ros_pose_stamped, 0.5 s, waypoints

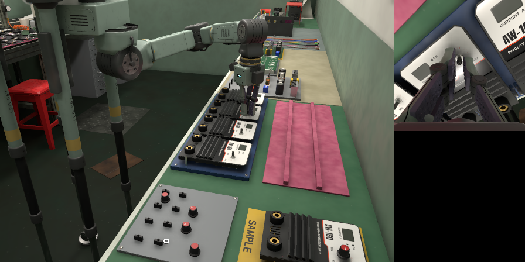R 632 50 853, 0 0 -100, -63 -78 0, 10. Base. Camera 735 -927 1264, -24 86 -45, 96 26 0
pose: {position: {x: 0.6322, y: 0.0501, z: 0.8533}, orientation: {x: -0.943, y: 0.333, z: 0.003, w: 0.001}}
gripper: {position: 0.0101}
base: {forward: 0.0000, left: 0.0000, turn_left: 0.000}

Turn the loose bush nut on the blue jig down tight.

pose: {position: {x: 0.6323, y: 0.0500, z: 0.8533}, orientation: {x: -0.943, y: 0.332, z: 0.003, w: 0.001}}
gripper: {position: 0.0172}
